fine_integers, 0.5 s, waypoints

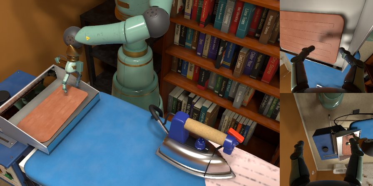R 327 -98 296, 0 0 -100, 0 100 0, 83, tips 0 -50 96, 0 49 97. L 461 79 64, 31 4 -95, -94 -13 -32, 46, tips 0 30 95, 0 -27 97. Camera 899 679 700, -59 -43 -68, -59 81 1
32694,-9765,29642,-6,-31404,23,8320,0,-4951,9645,0,4900,9686,46071,7870,6441,-21700,18994,-3107,4562,0,2952,9518,0,-2700,9701

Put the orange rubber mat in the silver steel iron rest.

32689,-9696,29653,-4,-31405,39,8320,0,-4950,9645,0,4898,9687,44972,7677,8441,-22847,19990,-1316,3455,0,2259,9662,0,-2219,9708
